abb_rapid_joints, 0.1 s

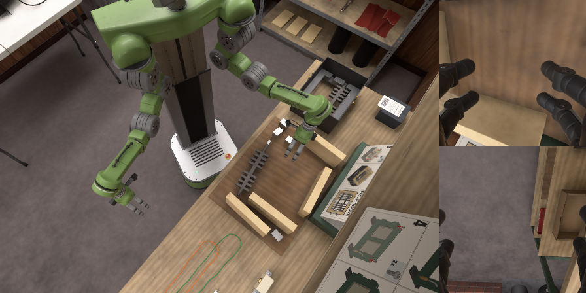R joints 42 -21 84 54 68 -157 -2, 374 -463 156, 0 0 -100, 89 46 0, 126, tips 18 -74 147, 18 74 147, -18 74 147, -18 -74 147. L joints 22 -22 94 36 71 -130 -29, 511 265 162, 20 -34 -92, -45 80 -40, 63, tips 18 35 147, 18 -45 147, -18 -44 146, -18 34 146. Torso joints 740. Base. Camera 790 -216 1305, -36 16 -92, 46 89 -3
T_ROB_R: MoveAbsJ [42.3,-21.4,84.2,53.7,68.1,-157.0,-2.1], vmax, fine, tool0;
T_ROB_R: g_MoveTo 126.1;
T_ROB_R: Set_thumb [18.4,-73.8,146.7];
T_ROB_R: Set_index [18.4,73.7,146.7];
T_ROB_R: Set_middle [-18.4,73.7,146.7];
T_ROB_R: Set_ring [-18.4,-73.7,146.7];
T_ROB_L: MoveAbsJ [22.1,-21.8,94.0,35.9,71.0,-130.2,-29.0], vmax, fine, tool0;
T_ROB_L: g_MoveTo 63.2;
T_ROB_L: Set_thumb [18.3,34.6,146.8];
T_ROB_L: Set_index [18.4,-44.6,146.8];
T_ROB_L: Set_middle [-18.4,-44.0,146.5];
T_ROB_L: Set_ring [-18.4,34.4,146.5];
Set_torso [739.7];
Set_base [0.0,0.0,0.0];

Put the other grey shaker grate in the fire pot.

T_ROB_R: MoveAbsJ [42.4,-21.4,84.2,53.6,68.1,-157.0,-2.1], vmax, fine, tool0;
T_ROB_L: MoveAbsJ [15.5,-27.1,93.6,40.6,67.0,-123.9,-26.9], vmax, fine, tool0;
T_ROB_L: g_MoveTo 62.9;
T_ROB_L: Set_thumb [18.0,34.7,146.6];
T_ROB_L: Set_index [18.4,-44.5,146.9];
T_ROB_L: Set_middle [-18.4,-44.7,145.8];
T_ROB_L: Set_ring [-18.4,34.7,146.5];
Set_base [0.0,-0.1,0.0];
